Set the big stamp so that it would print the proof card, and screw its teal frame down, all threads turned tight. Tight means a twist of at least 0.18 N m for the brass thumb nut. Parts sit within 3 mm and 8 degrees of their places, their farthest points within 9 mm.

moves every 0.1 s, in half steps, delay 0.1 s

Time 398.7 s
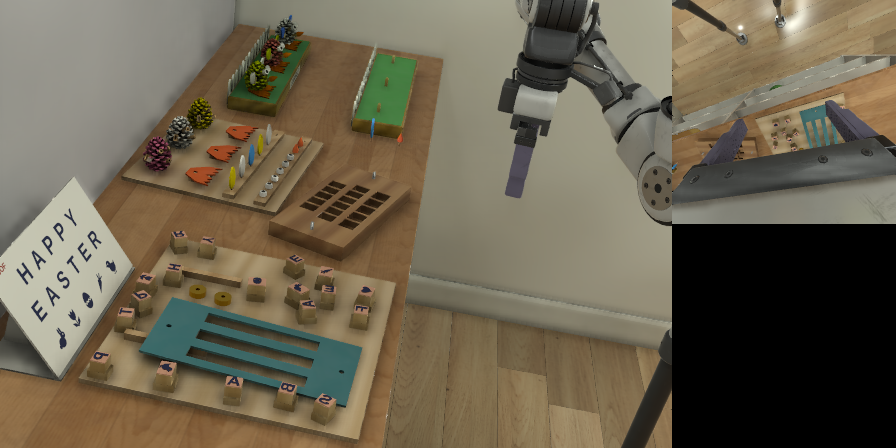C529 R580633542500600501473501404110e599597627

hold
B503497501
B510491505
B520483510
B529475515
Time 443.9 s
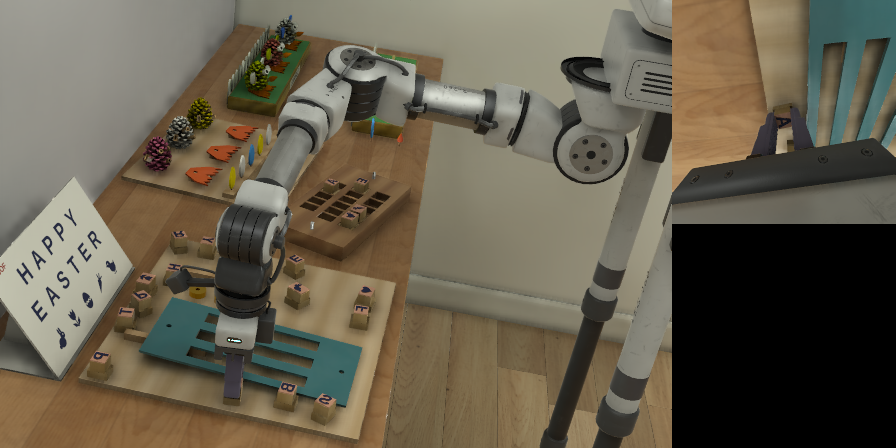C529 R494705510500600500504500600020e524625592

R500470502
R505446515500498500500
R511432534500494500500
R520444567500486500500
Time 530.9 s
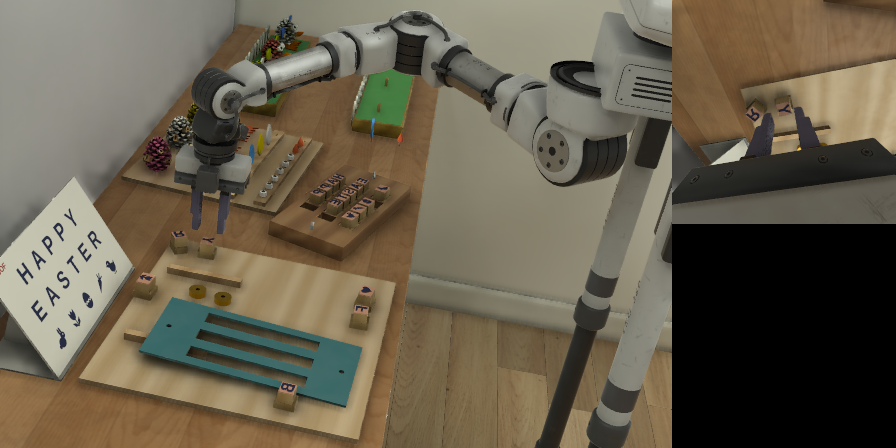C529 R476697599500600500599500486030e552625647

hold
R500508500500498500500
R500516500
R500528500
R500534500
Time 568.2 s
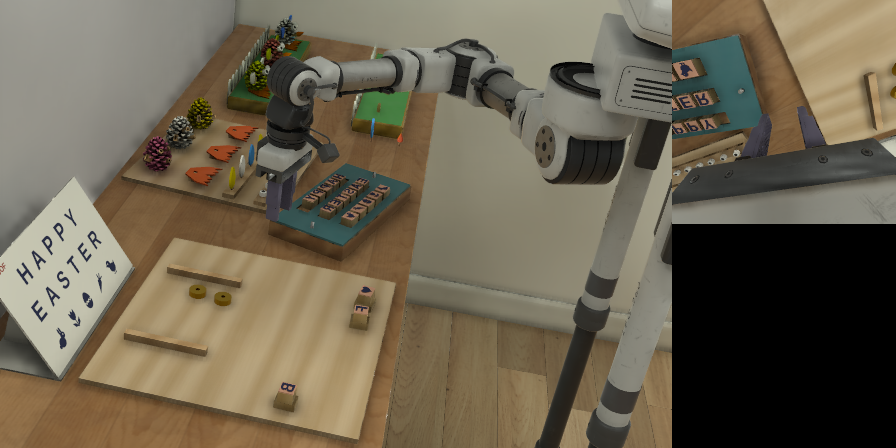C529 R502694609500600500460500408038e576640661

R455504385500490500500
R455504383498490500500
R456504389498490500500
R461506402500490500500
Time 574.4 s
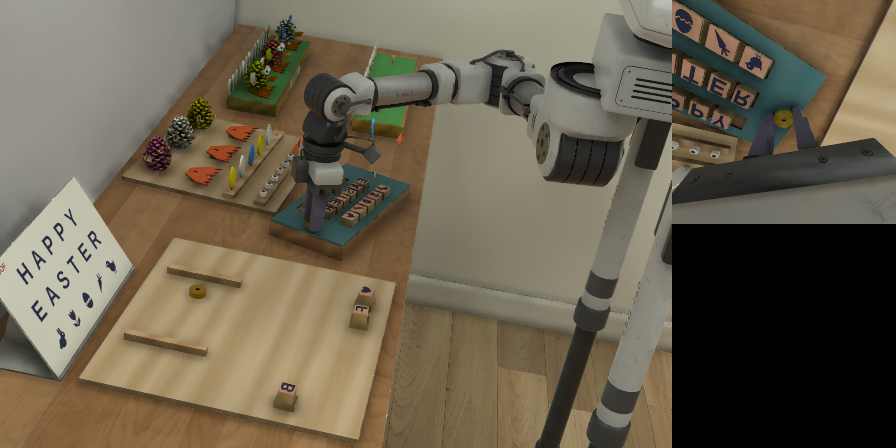C529 R519703622500600500528500404025e598644666

R500502500500606500500
R500502500500606500500
R500502500500608500500e502520498
R500502500500608500500
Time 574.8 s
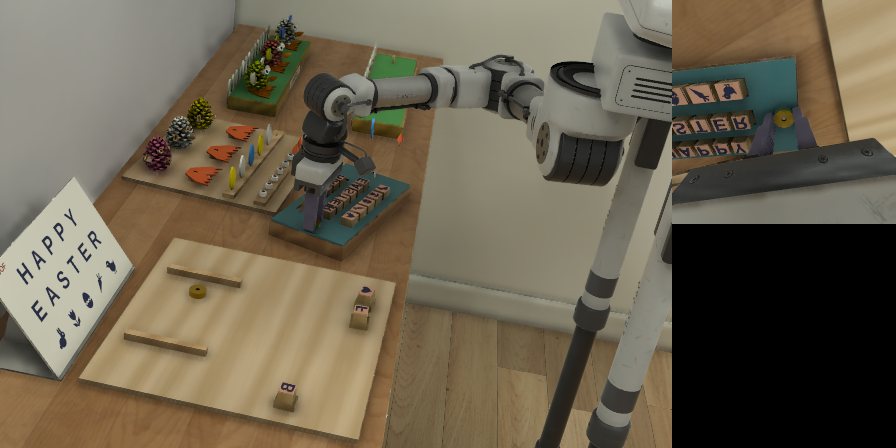C529 R519703622500600500457500409025e598646666

R500502500500608500500
R500502500500608500500e501524496
R500502500500606500500
R500502500500606500500
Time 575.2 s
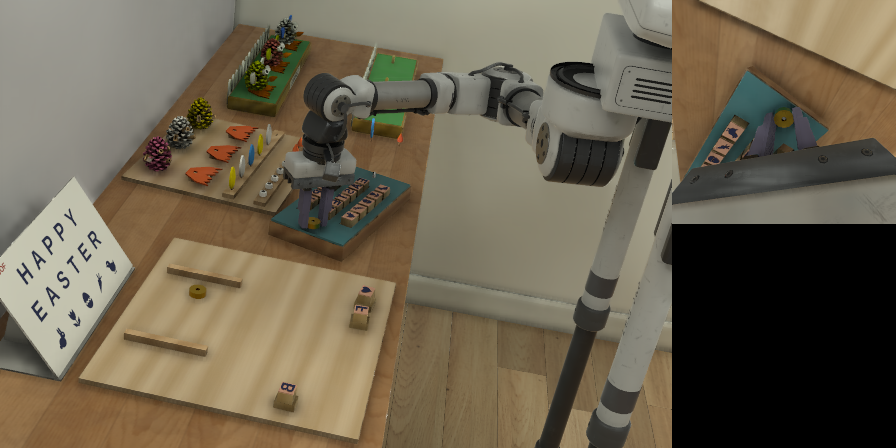C529 R519703622500600500405500469025e598651665

R500502500500608500500e501526494
R500502500500608500500e500506498
R500502500500606500500e501486504
R500502500500606500500
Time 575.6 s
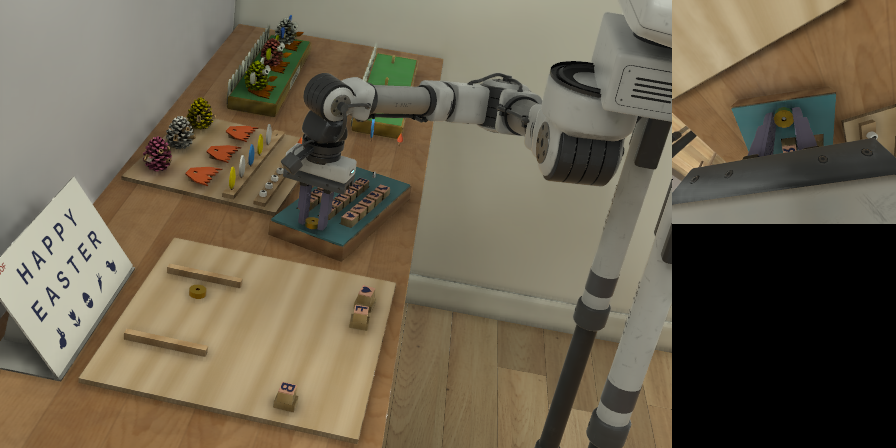C529 R519703622500600500412500547025e598654664

R500502500500606500500
R500502500500606500500
R500502500500608500500e500490502
R500502500500608500500
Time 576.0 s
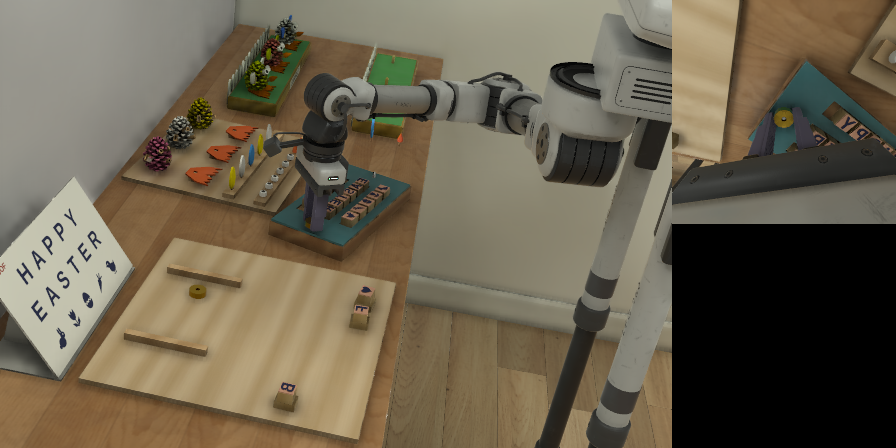C529 R519703622500600500472500596025e598655664

R500502500500606500500
R500504500500606500500
R500502500500606500500e500492502
R500502500500608500500
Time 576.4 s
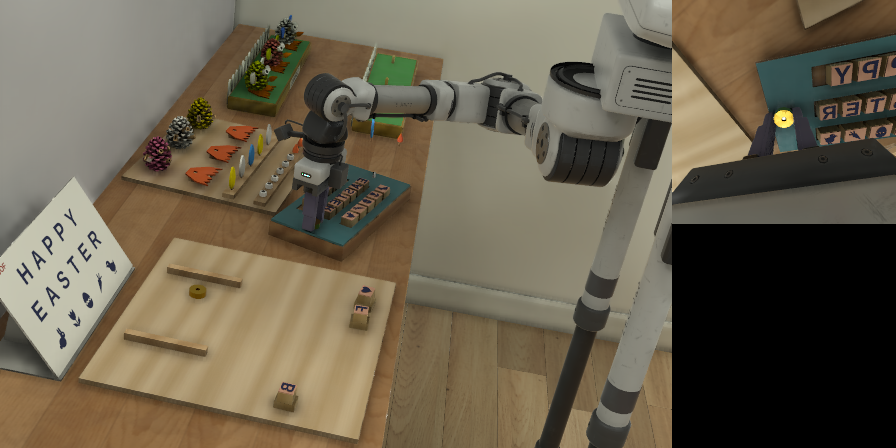C529 R519703622500600500550500587025e598655664

R500504502500608500500
R500504502500606500500
R500504502500606500500e502494502
R500504502500608500500e501480504
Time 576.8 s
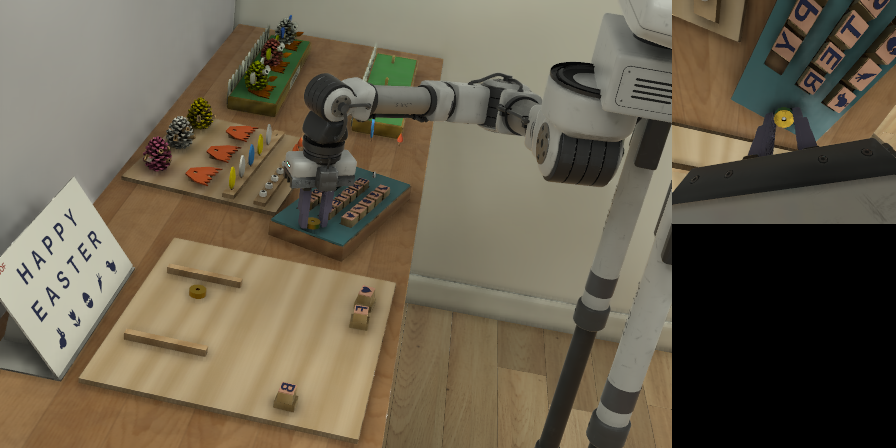C529 R519703622500600500597500524025e598655664

R500504502500608500500
R500504502500600500510
R500504502500568500507
hold
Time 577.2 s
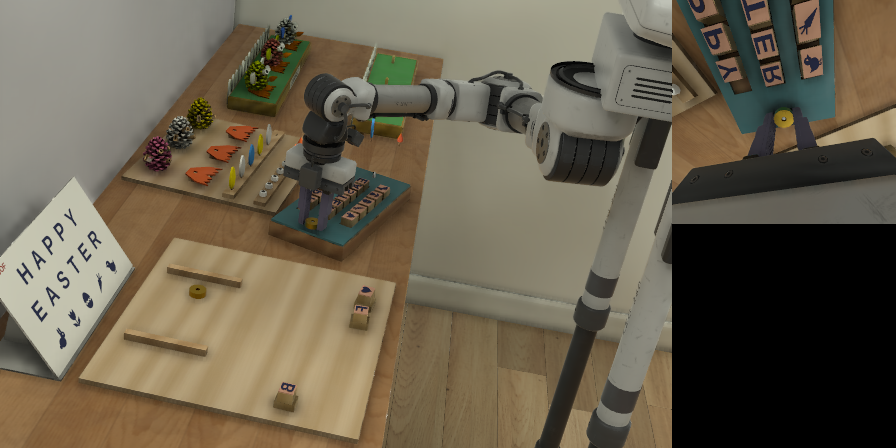C529 R519703622500600500586500448025e598654664

R500504502500468500500
R500502502500418500500
R500500500500396500500
R502500498500392500500
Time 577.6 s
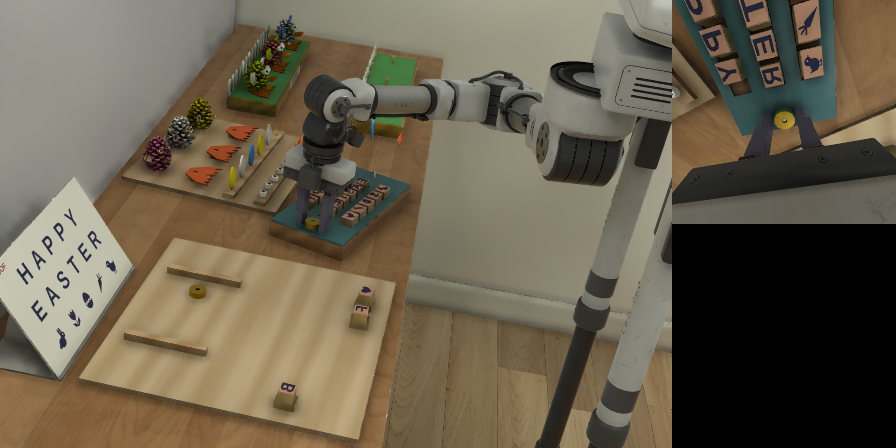C529 R519703622500600500593500464032e598653665

R500498500500392500500e501484504
R500498500500392500500
R500500500500392500500
R500500500500392500500
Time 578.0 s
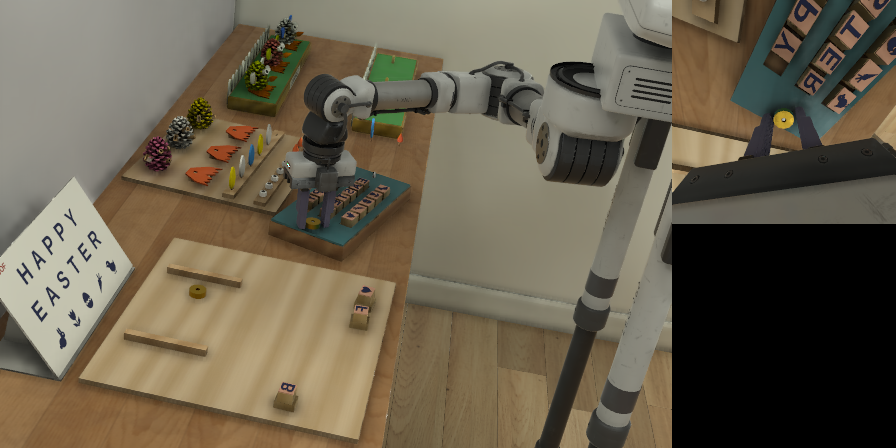C529 R519703622500600500590500543032e598648666

R498500500500392500500e498486502
R500498500500392500500
R500500500500392500500
R500500500500392500500
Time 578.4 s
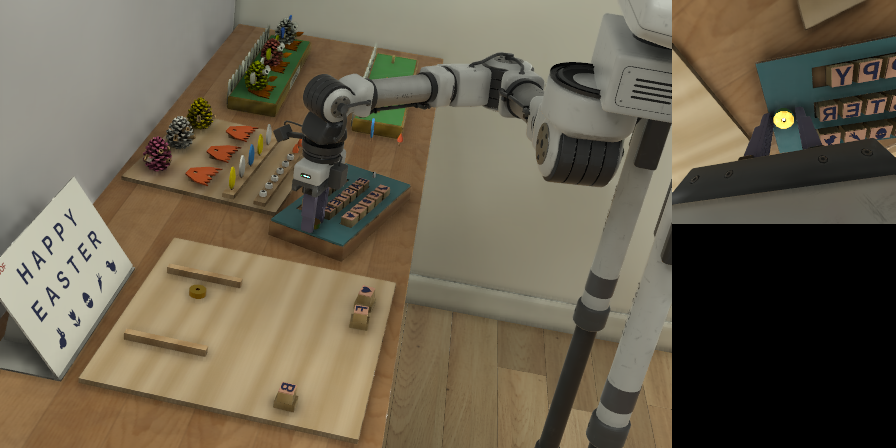C529 R519703622500600500531500595032e598644666

R500500500500392500500e498488500
R500500500500392500500
R500500500500392500500
R500498500500392500500e502492502
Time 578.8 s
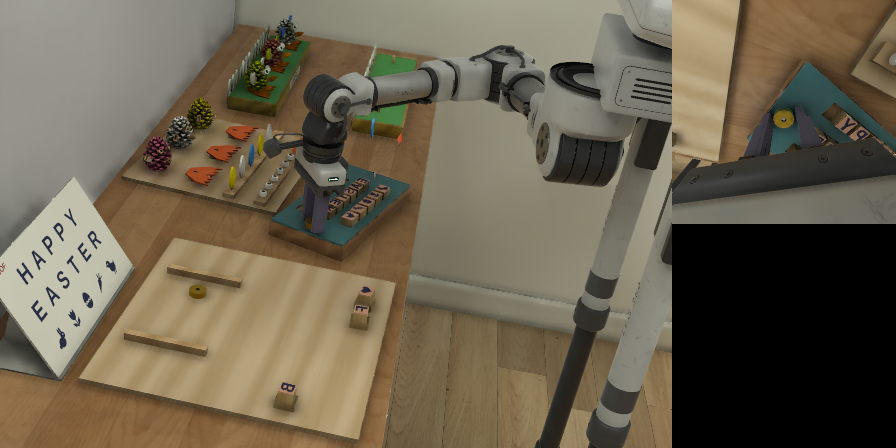C529 R519703622500600500452500588032e597641666

R500498500498392500500
R500500500500392500500
R500500500500392500500
R500500500500392500500
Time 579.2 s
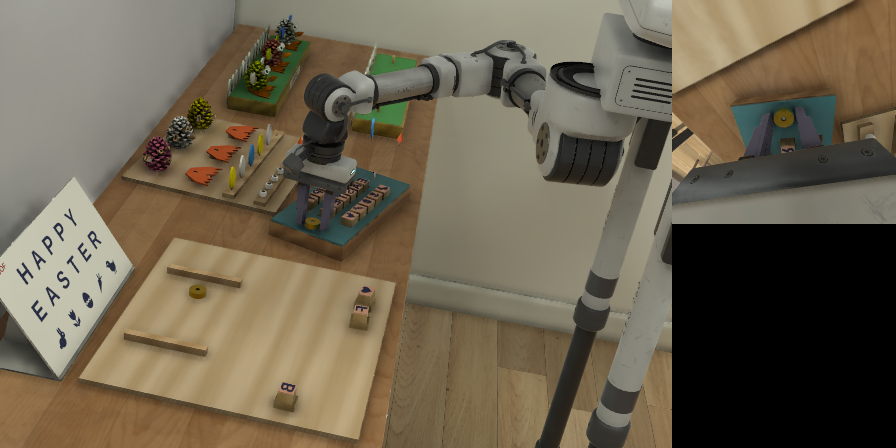C529 R519703622500600500403500525032e597638667

R500500500500392500500e500496500
R500500500500392500500
R498500500500392500500
R500500500500392500500
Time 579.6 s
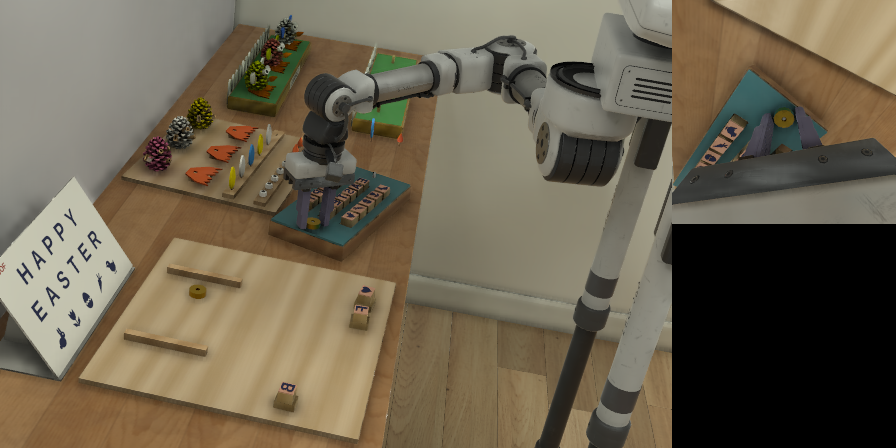C529 R519703622500600500415500447032e597636667

R500500500500392500500e500496500
R500500500500392500500
R500500500502392500500
R500500500502398500486
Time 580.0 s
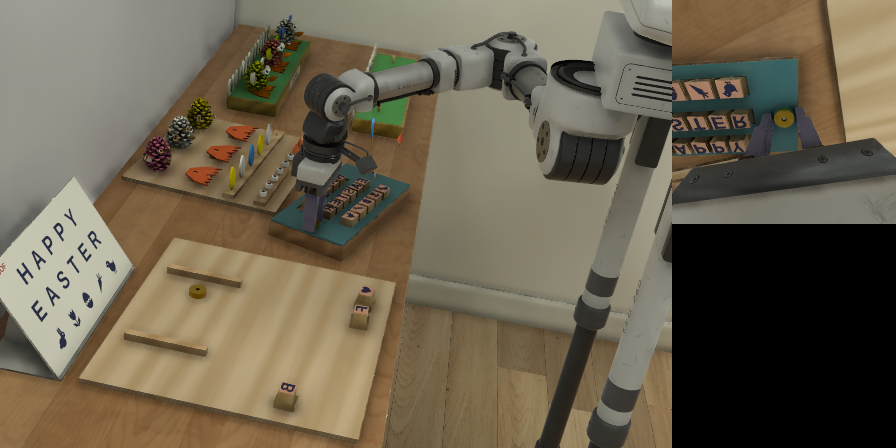C529 R519703622500600499481499402032e597635667

R500500500500432500500e498500500
R500500500500468500500
R500500500500488500500
hold
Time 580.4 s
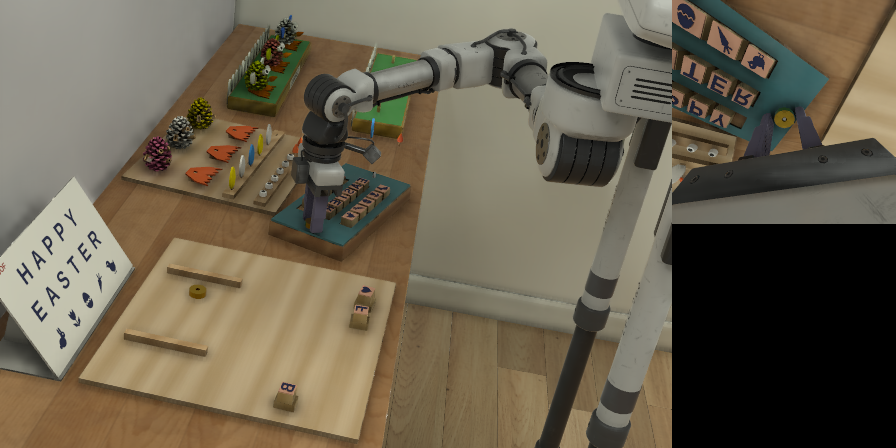C529 R519703622500600500533500405030e597634667

hold
hold
R500498500500500500492
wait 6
R500496500500546500500
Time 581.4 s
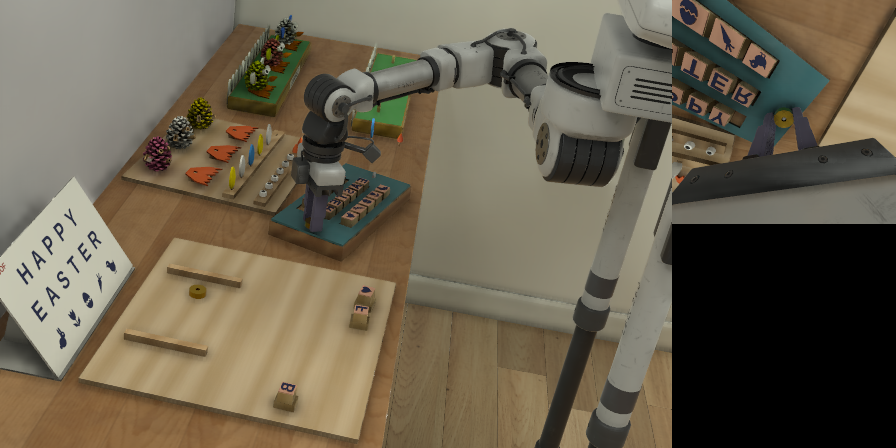C529 R519703622500600500534500406026e597633667

R500496500500590500500
R500498500500606500500
R500496500500608500500e500508500
R500496500500608500500
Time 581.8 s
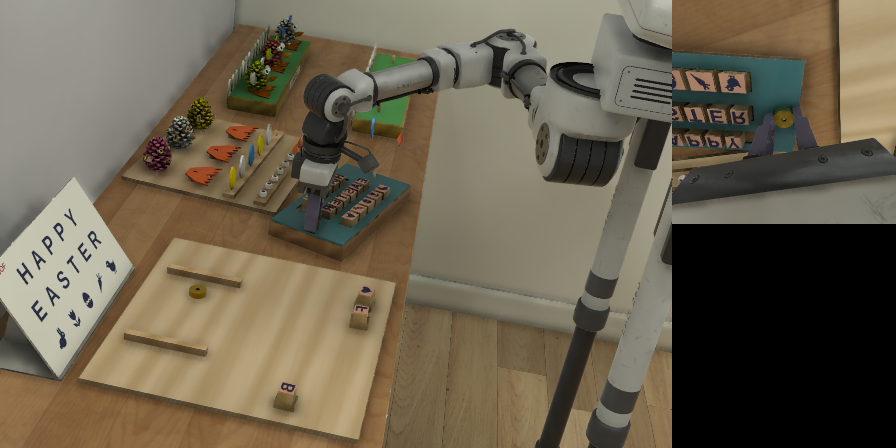C529 R519703622500600500472500404026e597634667

R500496500500608500500
R500496500500608500500e504512501
R500496500500608500500
R500498500500608500500
